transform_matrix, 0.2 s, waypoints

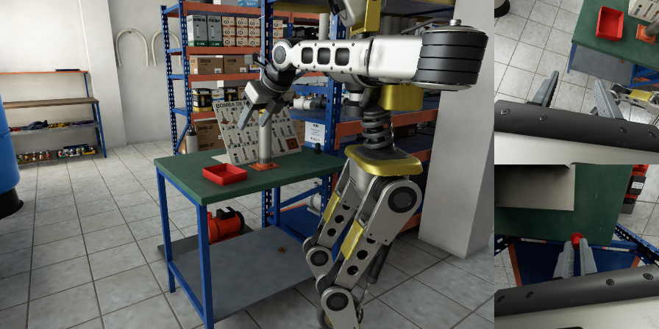R 177 -761 135, 4 4 -100, 76 -65 0, 11. L 373 192 287, 37 -53 -77, -82 -57 0, 56. Base. Camera 401 995 426, -2 -95 -30, -100 2 -2
right matrix: 0.650 0.759 0.036 0.177 0.758 -0.651 0.040 -0.761 0.054 0.002 -0.999 0.135; gripper: 0.011
left matrix: 0.440 -0.819 0.369 0.373 -0.627 -0.574 -0.527 0.192 0.643 0.000 -0.766 0.287; gripper: 0.056
base: 0.000 0.000 0.000

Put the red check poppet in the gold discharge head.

right matrix: 0.547 0.837 0.033 0.187 0.835 -0.548 0.048 -0.763 0.058 0.001 -0.998 0.172; gripper: 0.009
left matrix: 0.440 -0.819 0.369 0.373 -0.627 -0.574 -0.527 0.192 0.643 0.000 -0.766 0.286
